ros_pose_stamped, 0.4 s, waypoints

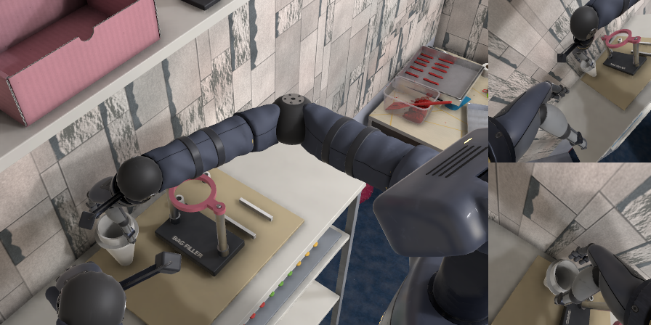R 653 -118 135, 0 0 -100, 94 -33 0, 84, tips 15 -2 125, 21 96 126, 4 98 125, -12 98 122, -28 80 109. L 507 111 271, 0 0 -100, -82 58 0, 96, tips 15 12 123, 21 -106 124, 4 -106 125, -13 -107 122, -28 -104 102. Camera 139 416 1032, 27 -63 -73, -93 -37 -3
right_pose: {position: {x: 0.6533, y: -0.1177, z: 0.1348}, orientation: {x: 0.815, y: 0.579, z: 0.000, w: 0.001}}
right_gripper: {position: 0.0840}
right_thumb: {thumb_x: 0.0152, thumb_y: -0.0019, thumb_z: 0.1247}
right_index: {index_x: 0.0208, index_y: 0.0958, index_z: 0.1257}
right_middle: {middle_x: 0.0039, middle_y: 0.0984, middle_z: 0.1255}
right_ring: {ring_x: -0.0122, ring_y: 0.0977, ring_z: 0.1216}
right_little: {little_x: -0.0275, little_y: 0.0799, little_z: 0.1091}
left_pose: {position: {x: 0.5070, y: 0.1110, z: 0.2708}, orientation: {x: -0.459, y: 0.888, z: -0.001, w: 0.001}}
left_gripper: {position: 0.0960}
left_thumb: {thumb_x: 0.0151, thumb_y: 0.0120, thumb_z: 0.1231}
left_index: {index_x: 0.0211, index_y: -0.1057, index_z: 0.1242}
left_middle: {middle_x: 0.0040, middle_y: -0.1063, middle_z: 0.1253}
left_ring: {ring_x: -0.0125, ring_y: -0.1069, ring_z: 0.1216}
left_little: {little_x: -0.0281, little_y: -0.1044, little_z: 0.1022}

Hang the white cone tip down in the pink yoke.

right_pose: {position: {x: 0.6537, y: -0.1178, z: 0.1289}, orientation: {x: 0.815, y: 0.580, z: 0.001, w: 0.001}}
right_gripper: {position: 0.0722}
right_thumb: {thumb_x: 0.0152, thumb_y: 0.0033, thumb_z: 0.1247}
right_index: {index_x: 0.0208, index_y: 0.0913, index_z: 0.1258}
right_middle: {middle_x: 0.0039, middle_y: 0.0905, middle_z: 0.1255}
right_ring: {ring_x: -0.0122, ring_y: 0.0895, ring_z: 0.1216}
right_little: {little_x: -0.0276, little_y: 0.0722, little_z: 0.1091}
left_pose: {position: {x: 0.5069, y: 0.1110, z: 0.2709}, orientation: {x: -0.459, y: 0.888, z: -0.001, w: 0.002}}
